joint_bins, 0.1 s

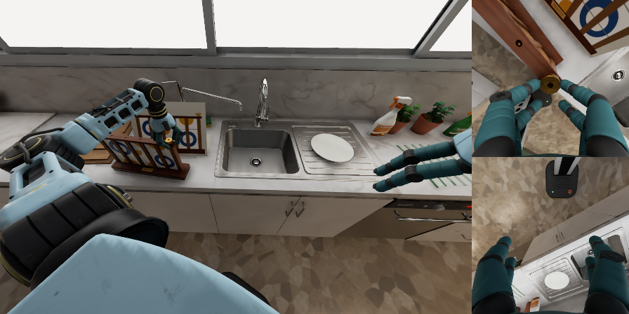R joints -37 136 67 110 -50 94 150, 380 -157 1403, 0 0 -100, 0 100 0, 112, tips 19 -66 131, 19 66 131, -19 66 131, -19 -66 131. L joints -9 77 14 93 77 -96 162, 395 535 1166, 0 1 -100, 95 -30 0, 27, tips 18 21 131, 19 -22 131, -19 -21 131, -19 21 131. Torso joints 932. Base. Head 32 49. Camera 120 43 1630, 56 34 -75, 52 -85 0

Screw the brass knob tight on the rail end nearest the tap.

128 128 128 128 128 128 128 255 128 128 128 128 128 128 128 128 128 128 128 128 128 128 128 128 129 129 120 23 128 129 127 128 128 126 128 130 126 128 126 127 128 128 128 128 128 128
